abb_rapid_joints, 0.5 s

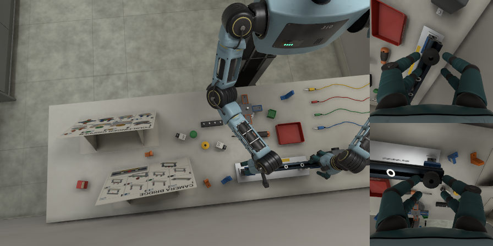R joints 36 12 -35 74 28 -98 110, 523 -144 210, 0 0 -100, 15 -99 0, 40, tips 19 -28 131, 19 28 131, -19 28 131, -19 -28 131. L joints 61 25 -78 67 67 -79 -113, 543 152 209, 0 0 -100, 90 43 0, 40, tips 19 28 131, 19 -28 131, -19 -28 131, -19 28 131. Torso joints 931. Base. Camera 565 -458 1315, -23 3 -97, 9 100 1
T_ROB_R: MoveAbsJ [35.5,12.3,-34.8,74.1,28.4,-98.2,110.4], vmax, fine, tool0;
T_ROB_R: g_MoveTo 40.1;
T_ROB_R: Set_thumb [18.8,-28.0,130.9];
T_ROB_R: Set_index [18.6,28.3,131.2];
T_ROB_R: Set_middle [-18.6,27.6,131.0];
T_ROB_R: Set_ring [-18.6,-27.9,131.0];
T_ROB_L: MoveAbsJ [61.3,25.5,-78.2,67.3,66.6,-79.1,-113.1], vmax, fine, tool0;
T_ROB_L: g_MoveTo 40.2;
T_ROB_L: Set_thumb [18.6,28.1,131.0];
T_ROB_L: Set_index [18.6,-28.4,131.3];
T_ROB_L: Set_middle [-18.6,-27.7,130.9];
T_ROB_L: Set_ring [-18.6,28.0,131.1];
Set_torso [931.1];
Set_base [0.0,0.0,0.0];

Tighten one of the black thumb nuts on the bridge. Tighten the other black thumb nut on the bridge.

T_ROB_R: MoveAbsJ [43.2,18.9,-46.3,69.9,41.0,-92.9,42.8], vmax, fine, tool0;
T_ROB_R: g_MoveTo 39.6;
T_ROB_R: Set_thumb [18.8,-28.2,130.9];
T_ROB_R: Set_index [18.6,28.0,131.1];
T_ROB_R: Set_middle [-18.6,27.4,130.8];
T_ROB_R: Set_ring [-18.6,-28.0,131.0];
T_ROB_L: MoveAbsJ [57.0,25.2,-69.1,64.9,61.2,-82.1,-46.3], vmax, fine, tool0;
T_ROB_L: g_MoveTo 40.4;
T_ROB_L: Set_thumb [18.6,28.7,130.9];
T_ROB_L: Set_index [18.6,-28.7,131.3];
T_ROB_L: Set_middle [-18.6,-27.9,130.7];
T_ROB_L: Set_ring [-18.6,28.2,131.1];
Set_base [0.0,0.2,0.0];
